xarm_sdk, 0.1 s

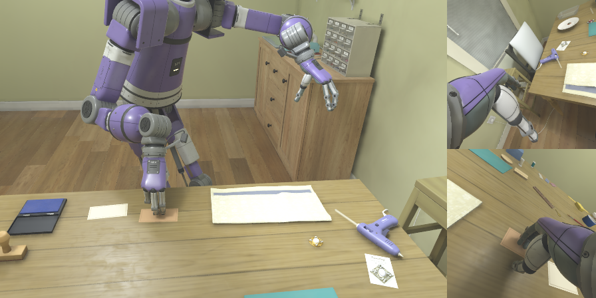R 352 -385 17, -4 6 -100, 64 -76 -7, 37, tips 14 21 124, 24 74 126, 6 72 126, -10 40 66. L 553 119 234, 0 0 -100, -100 0 0, 96, tips 15 12 123, 21 -106 124, 4 -106 125, -13 -107 122. Camera 949 -899 612, -53 71 -47, 79 61 3
right.set_servo_cartesian([352.1, -384.6, 17.0, -175.7, -0.3, 39.9])
right.set_gripper_position(327)
right.move_thumb(14.5, 21.0, 124.5)
right.move_index(23.8, 73.5, 125.6)
right.move_middle(6.5, 72.3, 125.5)
right.move_ring(-10.0, 40.3, 65.7)
left.set_servo_cartesian([553.4, 118.7, 234.1, 179.9, 0.0, -89.9])
left.set_gripper_position(850)
left.move_thumb(15.1, 12.0, 123.1)
left.move_index(21.1, -105.7, 124.2)
left.move_middle(4.0, -106.2, 125.3)
left.move_ring(-12.5, -106.9, 121.6)

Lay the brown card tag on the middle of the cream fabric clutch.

right.set_servo_cartesian([333.7, -339.1, 15.0, -174.7, -0.1, 40.9])
right.set_gripper_position(325)
right.move_thumb(14.6, 20.9, 124.5)
right.move_index(24.4, 73.4, 126.1)
right.move_middle(6.5, 72.9, 125.5)
right.move_ring(-9.9, 40.3, 65.8)
left.set_servo_cartesian([553.4, 118.7, 234.3, 179.9, 0.0, -89.9])
